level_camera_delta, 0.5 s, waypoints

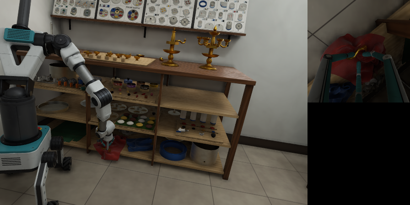R -305 920 1416, -13 87 47, -23 -49 84, 29, tips 0 -21 199, 18 10 199, -18 11 199. Base. Camera 1016, 3 33 94, 100 -10 0

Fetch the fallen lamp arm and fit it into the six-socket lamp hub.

R497508508491499497499t500500500i500500500m500501501 B500500500
